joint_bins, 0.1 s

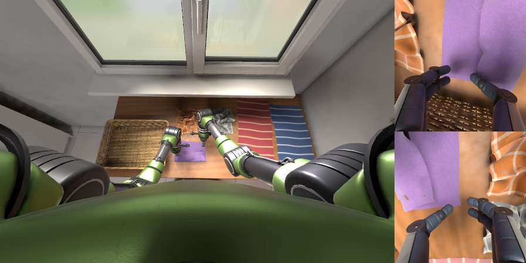R joints -25 13 56 16 -106 24, 403 -40 55, 0 0 -100, 100 0 0, 26, tips 0 -22 145, 12 21 147, -12 21 146. L joints -17 -7 79 7 -96 16, 358 132 35, 25 0 -97, -97 0 -25, 36, tips 0 27 145, 12 -26 147, -12 -26 146. Torso joints 798. Base. Head 0 69. Camera 89 1 1027, 36 0 -93, 0 -100 0

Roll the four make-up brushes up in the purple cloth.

128 128 128 128 128 128 53 128 128 128 128 128 128 128 128 128 129 130 126 128 129 127 72 128 128 128 128 128 128 128 128 128 128 128 128 128 128 128
